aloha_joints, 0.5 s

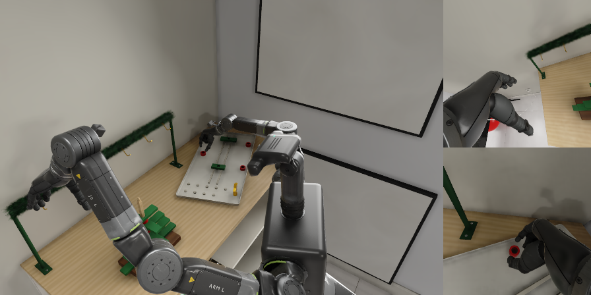R joints 64 89 -63 71 97 -41 29, 492 -660 62, 28 32 -91, 75 -66 0, 22, tips 15 21 124, 15 73 125, 7 43 74, -10 41 66, -21 39 60. L joints 125 15 -47 43 52 -110 18, 594 201 479, 0 0 -100, -100 0 0, 96, tips 15 12 123, 21 -106 124, 4 -106 125, -13 -107 122, -28 -104 102. Torso joints 215. Base. Camera 90 654 1031, 18 -79 -58, -98 -21 -2
[2.184, 0.259, -0.816, 0.747, 0.914, -1.915, 0.313, 1.00, 0.015, 0.012, 0.123, 0.021, -0.106, 0.124, 0.004, -0.106, 0.125, -0.013, -0.107, 0.122, -0.028, -0.104, 0.102, 1.119, 1.553, -1.104, 1.247, 1.695, -0.715, 0.512, 0.23, 0.015, 0.021, 0.124, 0.015, 0.073, 0.125, 0.007, 0.043, 0.074, -0.010, 0.041, 0.066, -0.021, 0.039, 0.060, 0.215, 0.000, 0.000, 0.000]

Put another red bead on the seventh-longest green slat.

[2.185, 0.259, -0.816, 0.747, 0.914, -1.916, 0.313, 1.00, 0.015, 0.012, 0.123, 0.021, -0.106, 0.124, 0.004, -0.106, 0.125, -0.013, -0.107, 0.122, -0.028, -0.104, 0.102, 1.112, 1.549, -1.109, 1.235, 1.702, -0.702, 0.502, 0.23, 0.015, 0.021, 0.124, 0.015, 0.072, 0.125, 0.007, 0.043, 0.074, -0.010, 0.041, 0.065, -0.021, 0.039, 0.060, 0.215, 0.000, 0.000, 0.000]
